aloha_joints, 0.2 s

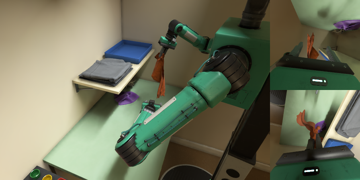R joints 42 49 -35 130 65 -101 106, 499 -226 468, 29 19 -94, 68 65 34, 7. L joints 39 41 -91 106 -153 0 -165, 432 -16 222, 26 -90 -35, 96 27 -1, 85. Torso joints 919. Base. Camera 63 836 953, 43 -71 -56, -85 -53 2
[0.686, 0.719, -1.588, 1.850, -2.673, 0.006, -2.881, 0.78, 0.741, 0.851, -0.613, 2.262, 1.135, -1.769, 1.846, 0.06, 0.919, 0.000, 0.000, 0.000]

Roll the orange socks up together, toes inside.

[0.686, 0.719, -1.588, 1.852, -2.673, 0.007, -2.880, 0.78, 0.821, 0.828, -0.668, 2.250, 1.186, -1.764, 1.833, 0.06, 0.918, 0.000, 0.000, 0.000]
